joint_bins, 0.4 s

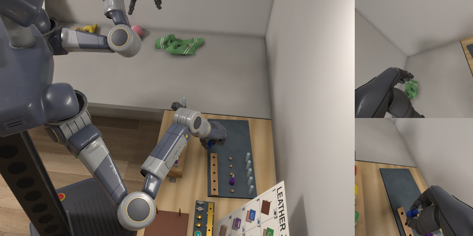R joints 65 65 -83 104 52 -68 25, 517 -247 104, 1 0 -100, 98 19 1, 5, tips 15 32 124, 16 60 126, 6 44 63, -10 41 56, -22 41 51. L joints -32 100 49 98 -70 -113 -56, 477 262 382, 0 0 -100, -100 0 0, 96, tips 15 12 123, 21 -106 124, 4 -106 125, -13 -107 122, -28 -104 102. Torso joints 510. Base. Camera 97 -908 1041, 28 63 -72, 91 -40 0

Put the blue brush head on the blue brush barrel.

142 130 128 193 118 89 173 0 128 128 128 128 128 128 128 128 128 128 128 128 128 128 128 128 128 128 128 128 128 128 255 128 128 128 128 128 128 128 128 128 128 128 128 128 128 128 128 128 128 128
